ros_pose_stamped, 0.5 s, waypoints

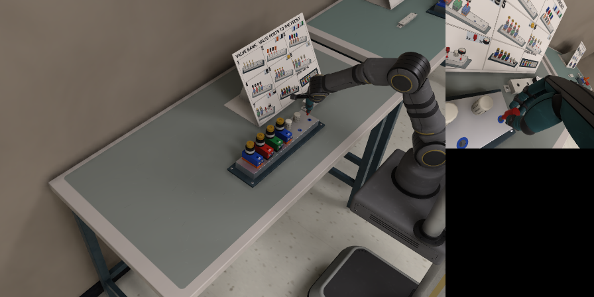R 503 -40 106, 2 -1 -100, 53 -85 2, 8, tips 13 28 104, 20 49 105, 4 48 105. Base. Camera -119 1092 1173, 48 -51 -71, -73 -68 0
pose: {position: {x: 0.5033, y: -0.0401, z: 0.1064}, orientation: {x: 0.961, y: 0.276, z: 0.006, w: 0.009}}
gripper: {position: 0.0080}
thumb: {thumb_x: 0.0133, thumb_y: 0.0279, thumb_z: 0.1042}
index: {index_x: 0.0202, index_y: 0.0489, index_z: 0.1051}
middle: {middle_x: 0.0043, middle_y: 0.0482, middle_z: 0.1052}
base: {forward: 0.0000, left: 0.0000, turn_left: 0.000}

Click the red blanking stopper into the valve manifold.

pose: {position: {x: 0.4947, y: 0.0143, z: 0.0747}, orientation: {x: 0.951, y: 0.308, z: 0.002, w: 0.006}}
gripper: {position: 0.0000}
thumb: {thumb_x: 0.0142, thumb_y: 0.0412, thumb_z: 0.1000}
index: {index_x: 0.0188, index_y: 0.0434, index_z: 0.1030}
middle: {middle_x: 0.0043, middle_y: 0.0404, middle_z: 0.1014}
base: {forward: -0.0001, left: 0.0001, turn_left: 0.000}
